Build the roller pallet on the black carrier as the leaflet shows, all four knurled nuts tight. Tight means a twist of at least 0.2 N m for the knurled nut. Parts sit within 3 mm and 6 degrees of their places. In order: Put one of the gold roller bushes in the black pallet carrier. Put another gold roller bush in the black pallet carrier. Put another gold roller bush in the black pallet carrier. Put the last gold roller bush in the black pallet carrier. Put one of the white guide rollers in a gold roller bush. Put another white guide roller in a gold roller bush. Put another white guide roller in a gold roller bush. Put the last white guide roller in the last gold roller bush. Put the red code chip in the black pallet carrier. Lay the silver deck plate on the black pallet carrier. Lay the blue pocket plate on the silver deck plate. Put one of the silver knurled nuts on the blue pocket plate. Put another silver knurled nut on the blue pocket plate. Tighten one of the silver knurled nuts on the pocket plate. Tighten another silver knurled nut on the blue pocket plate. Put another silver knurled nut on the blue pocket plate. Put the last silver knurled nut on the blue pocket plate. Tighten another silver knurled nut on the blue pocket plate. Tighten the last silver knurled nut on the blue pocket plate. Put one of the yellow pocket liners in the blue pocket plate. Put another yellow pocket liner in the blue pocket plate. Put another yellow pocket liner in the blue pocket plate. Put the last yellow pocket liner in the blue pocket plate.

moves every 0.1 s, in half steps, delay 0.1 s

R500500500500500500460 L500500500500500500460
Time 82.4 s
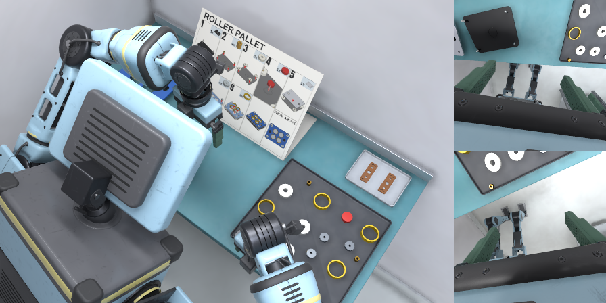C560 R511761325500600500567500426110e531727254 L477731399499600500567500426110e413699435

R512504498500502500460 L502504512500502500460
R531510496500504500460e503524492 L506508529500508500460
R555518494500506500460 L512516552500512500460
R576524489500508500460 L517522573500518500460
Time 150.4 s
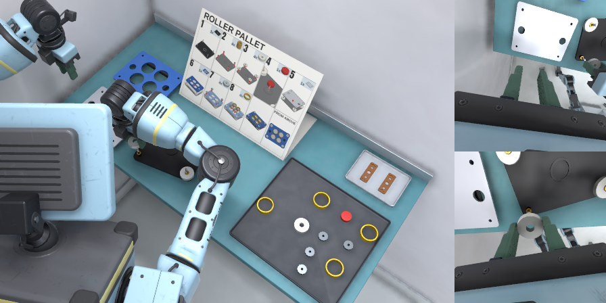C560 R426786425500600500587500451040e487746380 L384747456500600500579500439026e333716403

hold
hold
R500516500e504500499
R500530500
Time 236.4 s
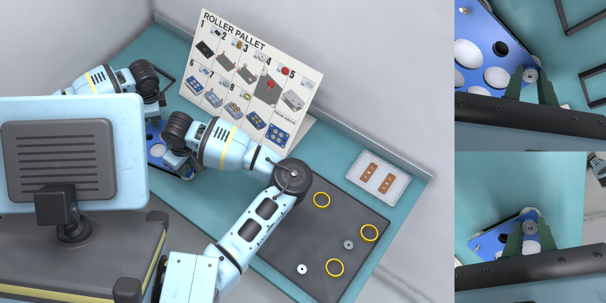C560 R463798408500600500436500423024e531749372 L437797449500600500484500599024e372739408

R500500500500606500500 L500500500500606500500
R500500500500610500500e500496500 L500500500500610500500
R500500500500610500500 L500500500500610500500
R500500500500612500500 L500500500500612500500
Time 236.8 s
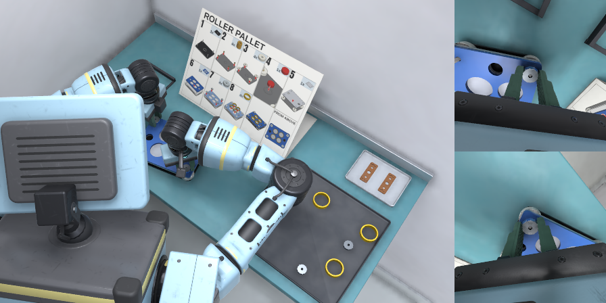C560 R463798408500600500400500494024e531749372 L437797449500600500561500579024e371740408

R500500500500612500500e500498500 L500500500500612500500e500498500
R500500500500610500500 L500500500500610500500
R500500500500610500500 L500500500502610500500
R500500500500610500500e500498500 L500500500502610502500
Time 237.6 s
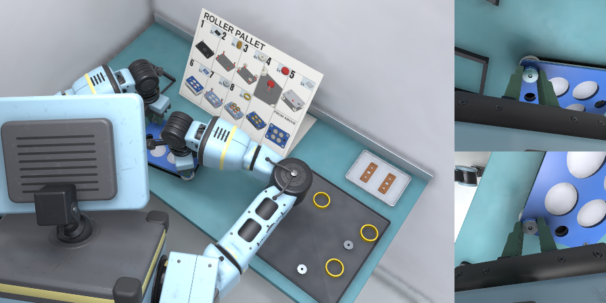C560 R463798408500600500492500600024e531749372 L437797449500600500581500441024e371742408

R500500500500610500500 L500500500502610500500
R500500500500610500500 L500500500502610500500
R500500500500610500500 L500500500500610500500e500498500
R500500500500612500500e500496500 L500500500500612502500
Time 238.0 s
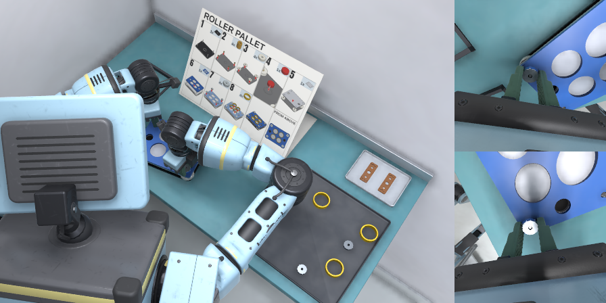C560 R463798408500600500574500567024e531749372 L437797449500600500502500400024e371743408

R500500500500612500500 L500500500502612502500
R500500500500610500500 L500500500502610500500
R500500500500610500500 L500500500500610500500
R500500500500610500500e500496500 L500500500500610500500e498498500
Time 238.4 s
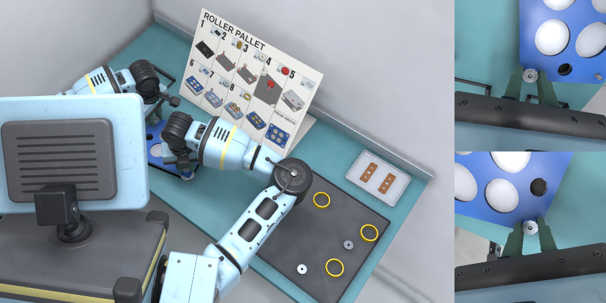C560 R463798408500600500600500501024e531749372 L437798449500600500435500424024e371743408

R500500500500610500500 L500500500500610500500
R500500500500612500500 L500500500500612500500
R500500500500612500500e500498500 L500500500500612500500
R500500500500610500500 L500500500500610500500
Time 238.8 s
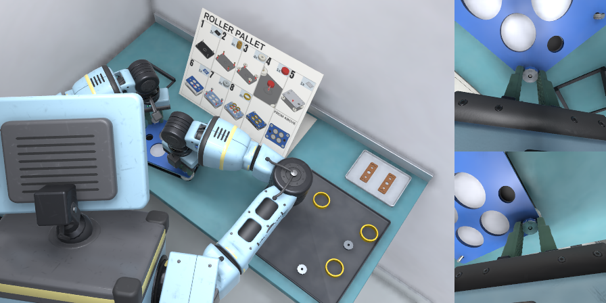C560 R463798408500600500569500427024e531749372 L437798449500600500400500496024e371743408

R500500500500610500500 L500500500502610500500e500498502
R500500500500604500500 L500500500502604500500
R500500500500566500500 L500500500500566502500
L500500500500524502500
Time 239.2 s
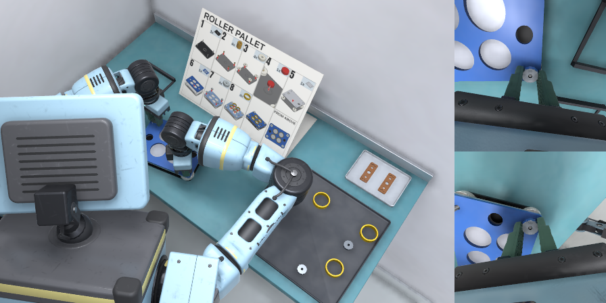C560 R463798408500600500489500401024e531749372 L437798449501600500432500574024e371744408

hold
hold
R500500500500500500510 L500500500500500500510
R500500500500500500508 L500500500502500500508
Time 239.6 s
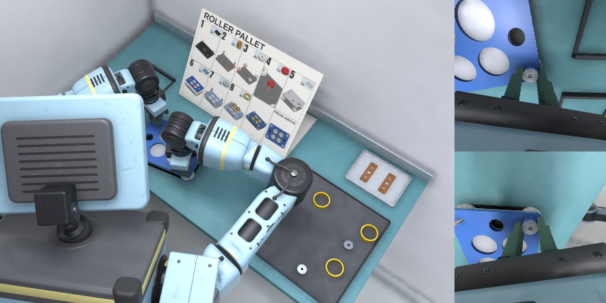C560 R463798408500600500485500401024e531749372 L437798449500600500435500576024e371744408

hold
hold
R500500500500476500500e500494500 L500500500500480500500
R500500500500436500500 L500500500500444500500
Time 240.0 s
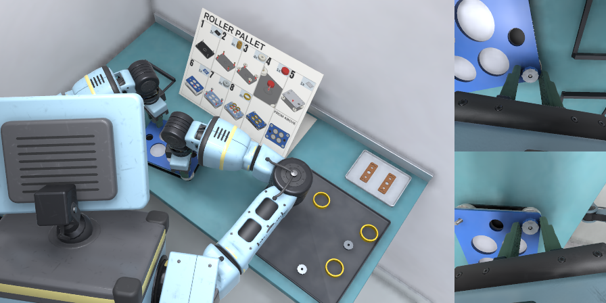C560 R463798408500600500487500401032e531749372 L437798449500600501434500575032e371744408

R500500500500406500500 L500500500500420500500e500496498
R500500500500396500500 L500500500498414498500
R500500500500394500500 L500500500500414498500
R500500500500394500500e500498500 L500502500500412500500e502496500
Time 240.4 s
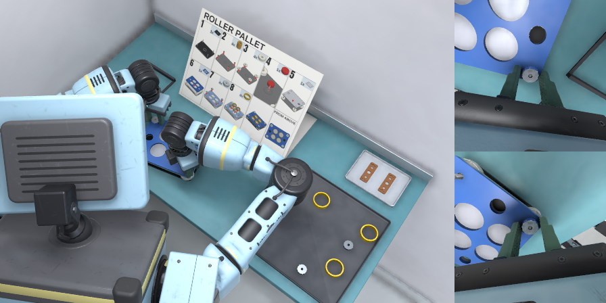C560 R463798408500600500561500420032e531749372 L437798449500600500402500520032e371744408

R500500500500394500500 L500500500500412500500
R500500500500394500500 L500498500500412500500
R500500500500394500500e500498500 L500500500500412500500
R500500500500394500500 L500500500500412500500
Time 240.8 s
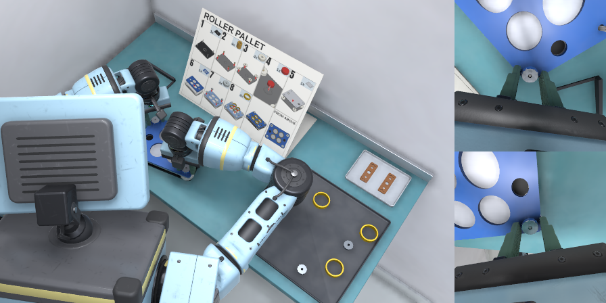C560 R463798408500600500597500477032e531749372 L437798449500600500407500463032e371743408

R500500500500396500500 L500500500500412500500e500492498
R500500500500396500500 L500500500500412498500
R500500500500394500500 L500500500500412498500
R500500500500394500500e500498500 L500502500498414500500
